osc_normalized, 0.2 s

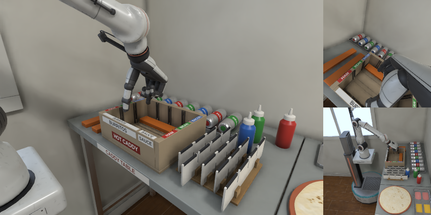R 498 -37 1034, -16 20 -97, 97 19 -12, 72, tips 21 5 177, 22 135 178, 2 62 105, -16 57 94, -31 55 85. Base. Camera 96 -541 1263, 67 64 -36, 69 -73 -1

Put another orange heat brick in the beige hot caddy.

[0.024, 0.169, 0.015, 0.023, 0.001, 0.205, 0.20, 0.000, 0.070, -0.001, -0.003, -0.054, -0.001, 0.000, 0.000, 0.000, 0.000, 0.000, 0.000, 0.000, 0.000, 0.000, 0.000, 0.000, 0.000]
